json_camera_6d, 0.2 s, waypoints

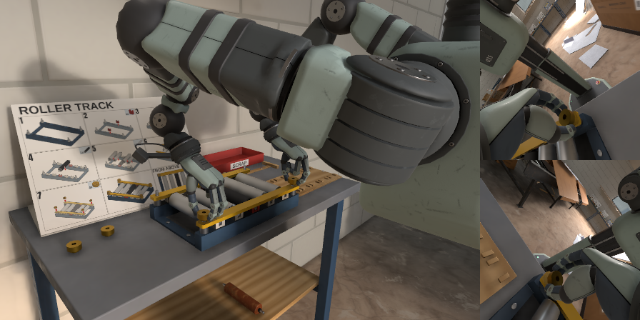R 141 49 866, -2 96 29, 80 19 -57, 24, tips 13 21 104, 20 58 106, 6 58 106, -8 34 55. L -72 106 662, -2 96 29, -88 -15 45, 25, tips 13 -20 104, 20 -57 105, 5 -57 105, -8 -34 55. Base. Camera 375, 2 -96 -29
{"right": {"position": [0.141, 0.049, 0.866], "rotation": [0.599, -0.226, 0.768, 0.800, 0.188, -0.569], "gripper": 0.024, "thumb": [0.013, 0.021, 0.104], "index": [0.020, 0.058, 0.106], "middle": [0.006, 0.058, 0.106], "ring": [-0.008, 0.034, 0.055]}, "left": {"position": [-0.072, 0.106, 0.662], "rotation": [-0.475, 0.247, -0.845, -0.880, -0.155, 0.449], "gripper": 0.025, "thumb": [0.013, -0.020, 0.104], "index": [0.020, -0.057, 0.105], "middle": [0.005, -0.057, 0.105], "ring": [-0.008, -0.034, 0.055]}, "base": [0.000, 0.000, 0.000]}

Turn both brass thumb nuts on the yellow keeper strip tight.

{"right": {"position": [0.141, 0.049, 0.866], "rotation": [0.625, -0.219, 0.749, 0.780, 0.193, -0.595], "gripper": 0.005, "thumb": [0.015, 0.040, 0.098], "index": [0.019, 0.049, 0.103], "middle": [0.005, 0.049, 0.101], "ring": [-0.008, 0.034, 0.054]}, "left": {"position": [-0.071, 0.107, 0.661], "rotation": [-0.509, 0.241, -0.826, -0.861, -0.163, 0.482], "gripper": 0.012, "thumb": [0.014, -0.035, 0.100], "index": [0.019, -0.051, 0.103], "middle": [0.005, -0.052, 0.102], "ring": [-0.008, -0.034, 0.054]}, "base": [0.000, 0.000, 0.000]}
